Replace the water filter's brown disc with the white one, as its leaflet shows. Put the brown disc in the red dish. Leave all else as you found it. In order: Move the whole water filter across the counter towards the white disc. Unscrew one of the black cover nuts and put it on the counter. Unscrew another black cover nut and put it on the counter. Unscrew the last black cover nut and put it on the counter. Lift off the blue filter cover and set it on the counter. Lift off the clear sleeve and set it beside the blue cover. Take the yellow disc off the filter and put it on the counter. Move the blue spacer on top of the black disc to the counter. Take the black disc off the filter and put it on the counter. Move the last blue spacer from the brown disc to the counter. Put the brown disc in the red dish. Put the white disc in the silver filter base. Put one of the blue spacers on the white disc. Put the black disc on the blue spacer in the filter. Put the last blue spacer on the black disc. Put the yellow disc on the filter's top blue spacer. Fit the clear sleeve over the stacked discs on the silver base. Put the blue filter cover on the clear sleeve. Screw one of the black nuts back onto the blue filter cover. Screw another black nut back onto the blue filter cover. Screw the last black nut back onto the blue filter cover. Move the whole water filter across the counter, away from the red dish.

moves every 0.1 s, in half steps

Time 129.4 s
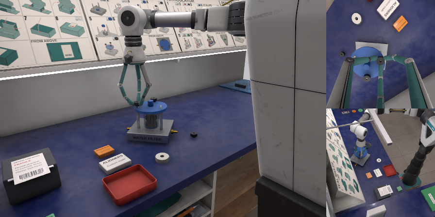C521 R475566445500600500419500559021t500483699i514508699m485509699e564495430

R521434488500524500500
R547434478500550500500
R586452463500582498500
R619474453500606500500
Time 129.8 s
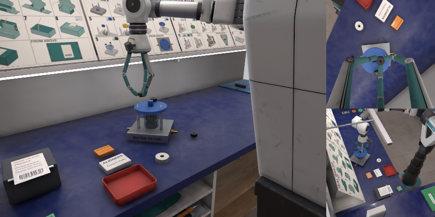C521 R482556442500600500436500577021t500483699i514508699m485509699e571491432

R641494443500622500500
R647508440498628500500
R641534441498630500500e638514489
R626566446498630500500t500513496i485489494m517486493
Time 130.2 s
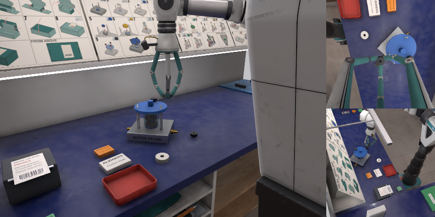C521 R506557433499600501504499600021t500483699i514508699m485509699e595493432

R593602458498630500500
R560630470498630500500
R527640485498630500500
R510636492498626500500
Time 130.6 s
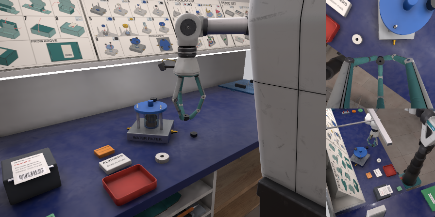C521 R520578427500600500573500568021t500483699i514508699m484508699e608500429

R503620496498610500500
R501600496500586500500
R499572496500552500500
R499546496502526500500
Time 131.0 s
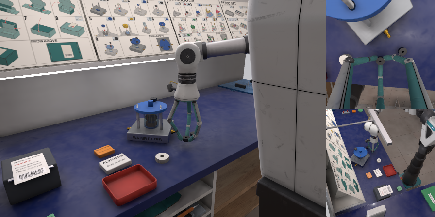C521 R520597427500600499598500519021t500483699i514508699m484508699e607509428

R500522498
hold
hold
hold
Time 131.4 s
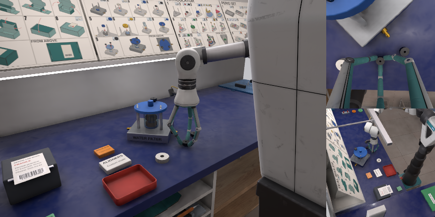C521 R520600427500600500599500515021t500483699i514508699m484508699e607510427

hold
R499498496500502500500t500507498i493495498m509493497
R498498498500504500500t500501500i500500501m500500501
R498496498500506500500t500499500i501500500m499500500
Rt500498500i501501500m499500500
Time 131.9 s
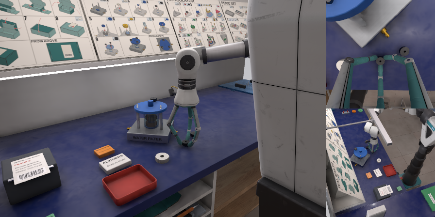C521 R520600427500600500599500513025t500481699i515509700m483509700e607510427

R501494496t500498500i501501499m498500499
R501490496t500498500i502501500m498501500
R501472496t500495500i506503500m495503500e506484501
R498454498500502500500m496503500e506476503
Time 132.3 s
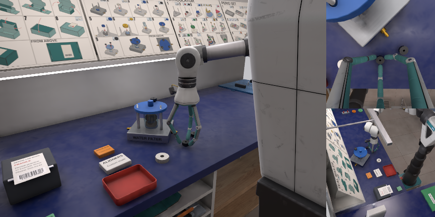C521 R520597427500600500599500513033t500477699i519511700m479511700e608510427

R498432498500512500500
R499420496500528500500
R500410498500558500500i501501500
R498408498500588500500
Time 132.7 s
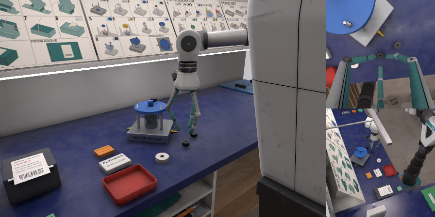C521 R520584427500600500600500491038t500475699i522512700m477512700e609504428

R496408501500612500500
R491410504500626500500
R485414514500632500500
R478420522500634498500e480476509
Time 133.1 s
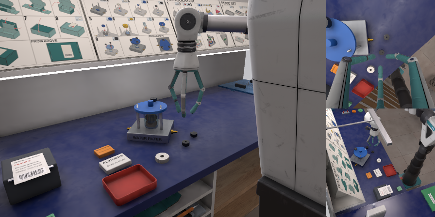C521 R518569429499600500567501426038t500475699i522513700m477512700e608501429

R467428535500634498500e470474511
R457440543500634500500
R452454552500634500500
R447468557500634500500
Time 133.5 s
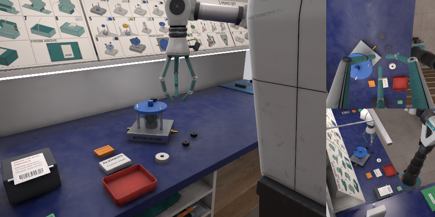C521 R511559437500600500494500400038t500475699i522513700m477512700e601497431

R444480561500634500500
R442490562500632500500
R442494562502632500500
R441496564502632500500
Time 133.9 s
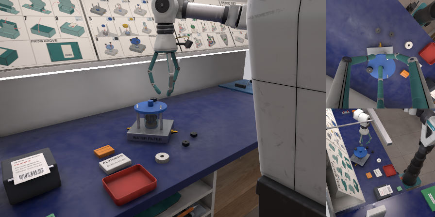C521 R502557448500600499424500435038t500475699i522513700m477512700e589497432

R442498562502630500500
R444500563502624500500
R451504554502598500500
R459508543502570500500
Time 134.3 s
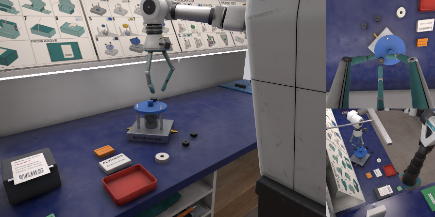C521 R492558459500600499400500497038t500475699i522513700m477512700e577497432

R475508526502538500500
R488506510
hold
hold
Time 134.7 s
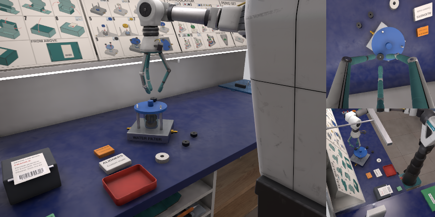C521 R490559462500600500400500509038t500475699i522513700m477512700e573497432

hold
hold
R501516496i499500500m501500500
R501534496t500505499i494496498m507497498e504514499
R501548496t500501500i499499500m502499500e504516499
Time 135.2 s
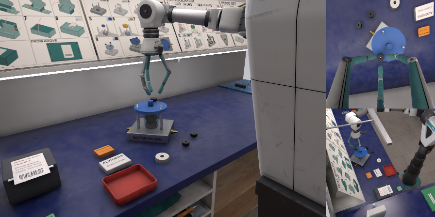C521 R490562462500600500400500509035t500476699i521512699m479512699e574498432

R500544498t500505499i494496498m506497498
R500530498t500498501i502501501m498501501
hold
hold
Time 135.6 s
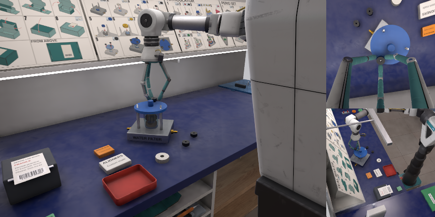C521 R490568462500600500400500509032t500477700i519511699m481511699e574500431

R499498496t500499500
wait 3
Rt500505500i496498500m504497500
hold
Rt500505500i496498500m505497500
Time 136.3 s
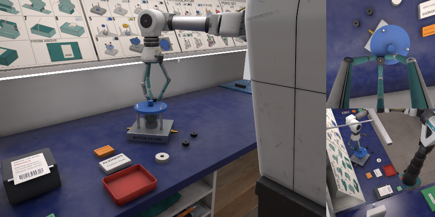C521 R490568462500600500400500509027t500480700i518510699m483510700e574500431

Rt500505500i496498500m501500500
Rt500501500i496498500
Ri499500500
Rt500506498i494496498m509495497
Rt500511496i489493495m514492495
R501496496500476500500t500511496i488493495m514492495
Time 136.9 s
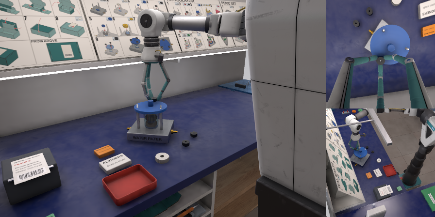C521 R490569462500600500400500509023t500482699i515509699m484509699e574500431

R499496496500430500500
R499496496500386500500
R499496496500364500500i489492496
R499496496500356500500m515494495
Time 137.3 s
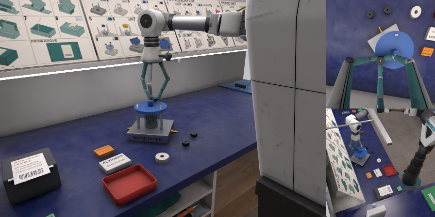C521 R490569462500600500410500457022t500483699i514509699m484508699e574500432

R499496496500356500500
R499496496500356500500t500511497i488491495m516494495
R499496496500356500500t500513496i486490494m518493494
R499496496500356500500t500514496i484489494m519493494
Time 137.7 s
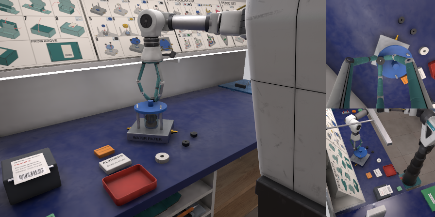C521 R490569462500600500464500407022t500483699i514508699m484508699e574499432

R499496496500356500500
R501496496500356500500
R501496494500356500500
R501496494500356500500
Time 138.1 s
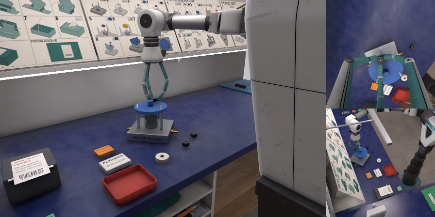C521 R490568462500600500556500417021t500483699i515508699m485508699e574498432

R501496496500356500500
R501496496500354500500
R501496496500354502500
R501496496500356502500i482490493
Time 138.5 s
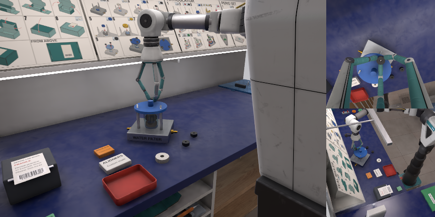C521 R490568462500600500599500489021t500483699i515508699m486508699e574497432

R501496496500356500500
R501496496500356500500
R501496496500356500500
R501496496500356500500
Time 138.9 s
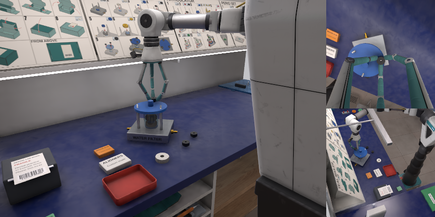C521 R490568462500600500573500568021t500483699i515509699m485509699e574496432

R501496496500356500500
R501496496500356500500
R501496496500356500500m517491493
R500496498500356500500
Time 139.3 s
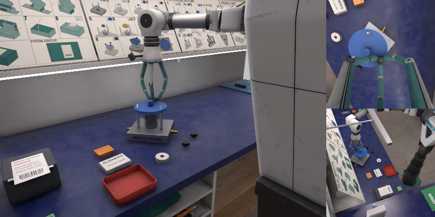C521 R490568462500600500497500600021t500484699i515509699m485509700e574496432

R498496498500356500500
R499496496500380500500
R499496496500426500500
hold
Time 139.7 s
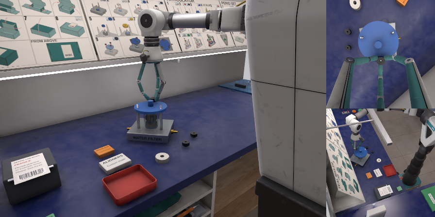C521 R490568462500600500431500573021t500484699i514509699m484508699e574495432

Ri483488492m519492493
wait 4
R499494496
hold
hold
Rt500506498i492494497m510496497
R499494496500504500500t500501500i500500501m500500501
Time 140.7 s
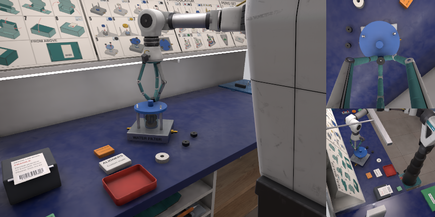C521 R490568462500600500429500571021t500483699i514509699m484508700e574495432

R499494496500514500500t500499500i501500500m499500500
R499496496500530500500t500499500i501501500m499501500
R499498496500558500500t500498499i502501499m499501499
R499498496500596500500t500498499m498501499
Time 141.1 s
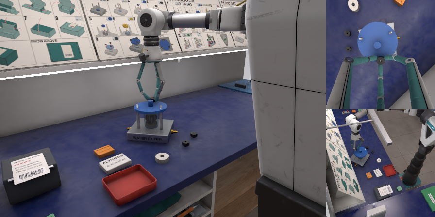C521 R490568462500600500441500581026t500481699i516510699m482510700e574495432

R501498496500628500500t500496500i503502500m497502499
R500498498500644500500t500498500m498501500
R500498498500648500500
R500498498500650500500t500499500i502501500
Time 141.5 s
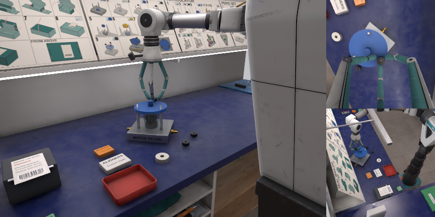C521 R490568462500600500517500599032t500478699i519512699m479511700e574496432

R501496496500650500500
R501496496500650498500
R501496496500650498500t500499501m500501500
R499498496500650500500
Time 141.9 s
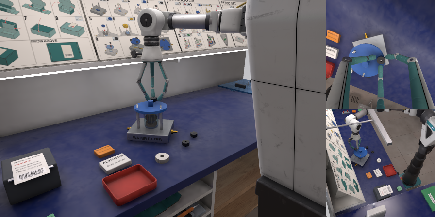C521 R490568462500600499587500549034t500477699i520512699m480511700e574497432

R498498498502650500500e500502500
R500498498502650500500
R500498498500650498500
R499498496500650500500
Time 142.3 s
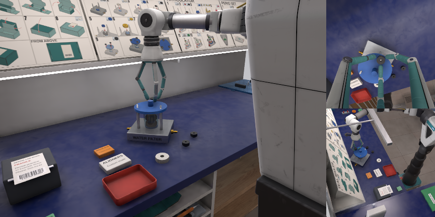C521 R490568462500600500593500462035t500476700i520512699m480512700e574497432

R499498496500648500500
R501496496500648500500
R501496496500650500500
R501496496500650500500
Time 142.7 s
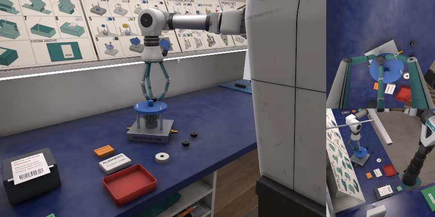C521 R490568462500600500540500408035t500476700i520512699m480512700e574498432

R499498496500650498500
R500498498500650498500
R500498498500650498500
R500498498500650500500
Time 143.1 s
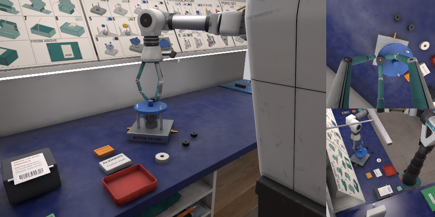C521 R490568462500600500443500418035t500476700i520512699m480512700e574499431

R499496496500650500500e498502500
R499496496500650500500
R499496496500622500500
R501498496500574500500
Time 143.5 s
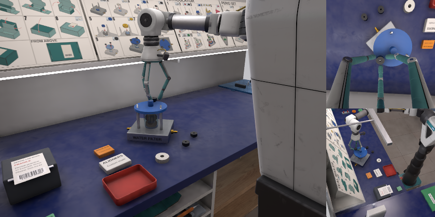C521 R490568462500600500401500490035t500476700i520512699m480512700e574500431

hold
R500496498500508500500
hold
hold
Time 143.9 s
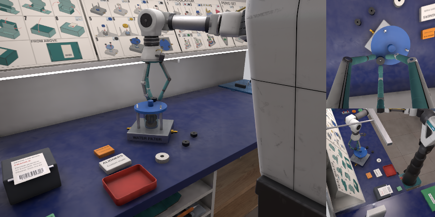C521 R490568462500600500400500503035t500476700i520512699m480512700e574500431

hold
R501498496502498500500t500506500i497497500m504497500
R501498496502496500500
R501498496500492500500t500506500i497498500m504497500
R498498498500490500500t500501500i496498501m505497500
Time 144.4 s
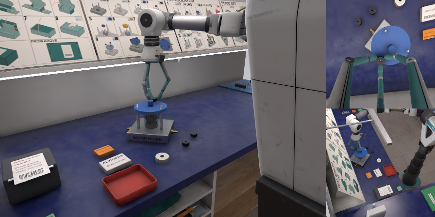C521 R490568462500600500400500501027t500481700i518510699m482510700e574500431

R498498498500488500500m501500500
R499498496500486500500i496498500
R499496496500462500500t500503499i498499499m503499499
R499496496500418500500t500508498i492495497m510494497
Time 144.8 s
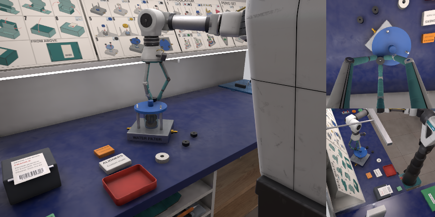C521 R490568462500600500400500494025t500481700i515509700m482510700e574500431

R499496496500380500500t500512496i488492495m516491494
R501498496500358500500
R501496496500352500500m513493495
R501496496500350500500i489491495m514492495
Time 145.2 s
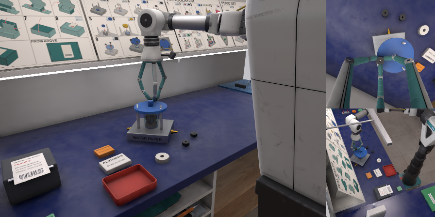C521 R490568462500600500434500424021t500482699i513509699m485508699e574499432

R499496496500350500500t500513496i487489494m516491494
R499496496500350500500t500514496i486488494m517490494
R499496496500350500500t500515495i485488493m518490493
R499496496500350502500
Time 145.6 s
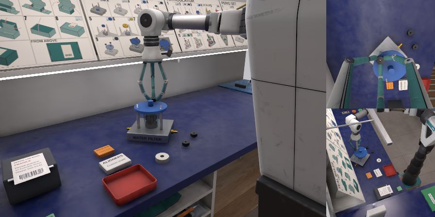C521 R490568462501600500518500402021t500482699i513509699m486508699e574498432

R499496496500350502500
R499496496500350502500i484488493m516489493
R499496496502350500500
R497496495502350500500
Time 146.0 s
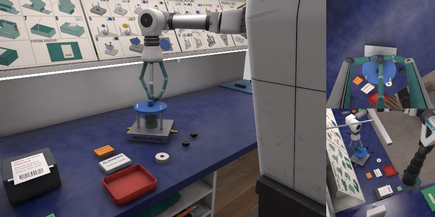C521 R490568462500600500588500452021t500483699i514509699m486509699e574497432

R497496495500350500500
R497496495500350500500
R497496495500350500500i485486493
R497496493500350502500
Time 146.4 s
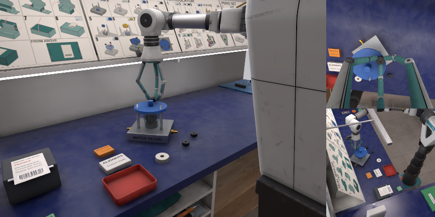C521 R490568462500600500592500538021t500483699i514509699m485509699e574496432

R499496494500350500500
R499496494500350500500
R499496494500350500500
R499496494500350500500
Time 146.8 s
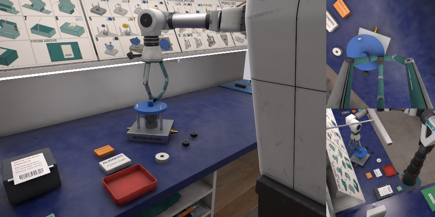C521 R490568462500600500528500596021t500483699i514509699m485509699e574496432

R499496494500350500500
R499496494500350500500t500514496m517487493
R499496494500376500500
R499496494498424500500
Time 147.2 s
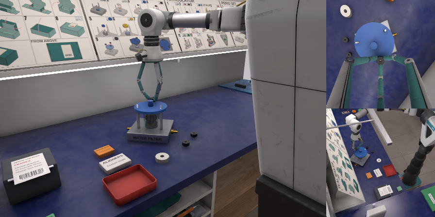C521 R490568462500600500445499584021t500483699i513509699m485509699e574495432

hold
hold
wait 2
Rt500507498i493492497m509494497
R501496494500504500500t500499500i499500500m500500501
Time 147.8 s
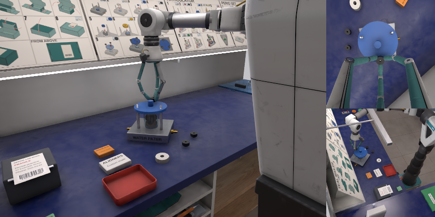C521 R490568462500600500434500575021t500482699i513509699m485509699e574495432

R501496494500516500500i501500500m499500500
R501498494500530500500t500498500i502500500m499500500
R501498496500560498500t500498500i502500500m499500499
R501498496500596498500t500497500i502501500m498500499
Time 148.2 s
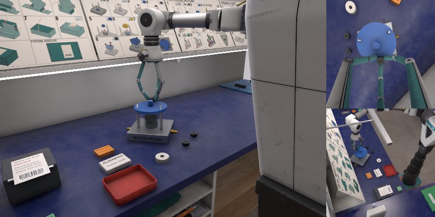C521 R490568462500600500447500585027t500480699i515510699m482511700e574495432

R501498496500628500500t500497500i505503500m497501499
R501498496502642500500t500497500i504502500
R500498498502648500500i503501500
R500496498500648500500
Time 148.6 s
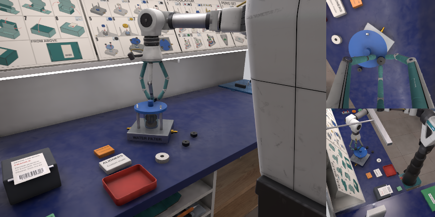C521 R490568462500600500523500597034t500476699i520512700m479512699e574496432

R498496498500648500500i501500500
R501498496500648500500
R501498496500648500500e502498500
R499498496500648500500
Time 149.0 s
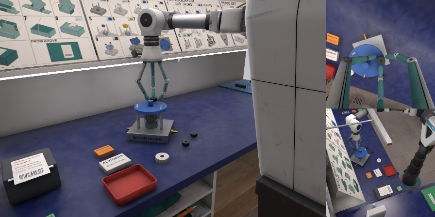C521 R490568462500600500590500544035t500476699i521512700m479512699e574497432

R498496498500648500500
R498496498500648500500
R501496496500648498500
R501498496500648498500
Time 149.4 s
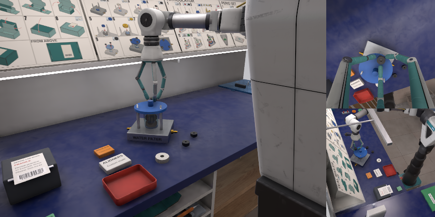C521 R490568462500600500591500459035t500476699i521512700m479512699e574497432

R501498496500648498500
R498498498502648500500
R498498498502648500500
R501498496500648500500
